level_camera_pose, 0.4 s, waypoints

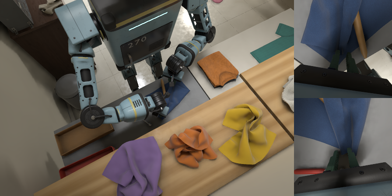R 6 1022 307, 0 100 -1, 91 -1 -42, 26. L 98 1018 515, 1 100 0, -91 0 41, 20. Base. Camera 1045, -5 93 37, 100 6 0
R501756327500600499591499458026 L525754379501600500409500541020 B500500500

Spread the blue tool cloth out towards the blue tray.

R501757327500600500591500458026 L524756379500600500409500541020
